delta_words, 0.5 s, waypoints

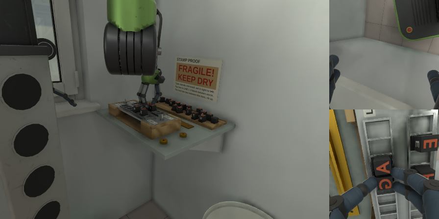R -54 230 777, -6 100 -5, -76 -7 -64, 19, tips 0 -18 145, 12 18 147, -12 19 147. L -419 257 696, 24 94 25, -65 34 -67, 126, tips 0 75 145, 12 -74 147, -12 -74 147. Base. Camera 309, 1 31 95, 100 -4 0

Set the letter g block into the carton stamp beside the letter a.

R right 1 up 16 away 1 tipaway 0 open 8t500495500i500505500m500505500 L right 0 B500500500
